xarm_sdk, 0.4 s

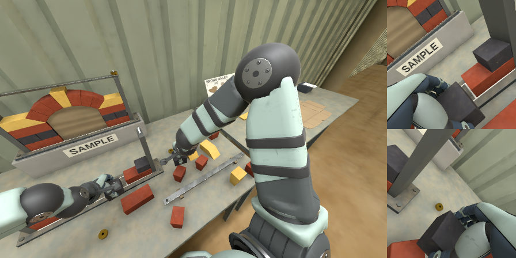R 477 -185 125, 0 0 -100, 98 -19 0, 52, tips 13 6 105, 18 71 106, 3 71 105, -11 72 102. L 495 95 100, 1 -24 -97, -100 -5 0, 53, tips 13 -7 105, 18 -72 105, 3 -72 105, -11 -72 102. Base. Head -32 41. Camera 127 -45 616, 64 -41 -65, -53 -85 0
right.set_servo_cartesian([477.0, -184.6, 125.3, 179.8, 0.1, 79.2])
right.set_gripper_position(553)
right.move_thumb(12.8, 6.3, 104.5)
right.move_index(17.8, 71.2, 105.5)
right.move_middle(3.1, 71.5, 105.3)
right.move_ring(-10.6, 71.7, 102.1)
left.set_servo_cartesian([495.2, 94.8, 100.0, -180.0, -14.2, -87.4])
left.set_gripper_position(556)
left.move_thumb(12.6, -6.7, 104.6)
left.move_index(17.6, -72.0, 105.4)
left.move_middle(3.1, -72.0, 105.5)
left.move_ring(-10.8, -71.8, 102.4)
base.move(0.0, 0.0, 0.0)
head.move(-32.3, 40.7)

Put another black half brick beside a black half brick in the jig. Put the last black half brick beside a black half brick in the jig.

right.set_servo_cartesian([460.0, -87.5, 138.8, 179.7, -0.2, 82.6])
right.set_gripper_position(394)
right.move_thumb(13.8, 37.7, 98.5)
right.move_index(17.6, 54.7, 103.9)
right.move_middle(4.1, 61.5, 103.8)
right.move_ring(-10.6, 66.6, 102.2)
left.set_servo_cartesian([518.5, 156.7, 99.3, -180.0, -14.2, -87.9])
left.set_gripper_position(394)
left.move_thumb(13.7, -37.8, 98.1)
left.move_index(17.6, -56.9, 103.3)
left.move_middle(3.6, -62.5, 103.5)
left.move_ring(-10.1, -67.1, 102.2)
base.move(0.0, 0.2, 0.0)
